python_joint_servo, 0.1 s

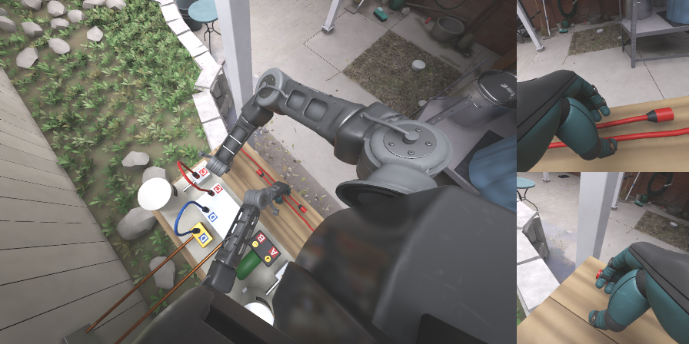R joints 69 29 -124 81 -136 79 2, 516 -289 86, 37 -4 -93, -10 -100 0, 34, tips 15 23 124, 23 71 125, 6 71 125, -10 40 66. L joints 30 -3 -93 73 65 -46 -20, 147 -229 77, -38 4 -92, 9 100 0, 34, tips 15 -22 124, 24 -71 125, 7 -71 125, -10 -40 66. Torso joints 485. Base. Camera 185 -45 901, 15 -27 -95, -88 -48 0
right.servo_j([1.203, 0.510, -2.159, 1.414, -2.377, 1.379, 0.036])
right.gripper.move(0.034)
right.move_thumb(0.015, 0.023, 0.124)
right.move_index(0.023, 0.071, 0.125)
right.move_middle(0.006, 0.071, 0.125)
right.move_ring(-0.010, 0.040, 0.066)
left.servo_j([0.522, -0.058, -1.615, 1.269, 1.138, -0.806, -0.350])
left.gripper.move(0.034)
left.move_thumb(0.015, -0.022, 0.124)
left.move_index(0.024, -0.071, 0.125)
left.move_middle(0.007, -0.071, 0.125)
left.move_ring(-0.010, -0.040, 0.066)
torso.move(0.485)
base.move(0.000, 0.000, 0.000)

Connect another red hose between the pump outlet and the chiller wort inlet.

right.move_thumb(0.015, 0.022, 0.124)
left.servo_j([0.522, -0.058, -1.615, 1.270, 1.137, -0.807, -0.349])
base.move(0.000, 0.000, -0.077)
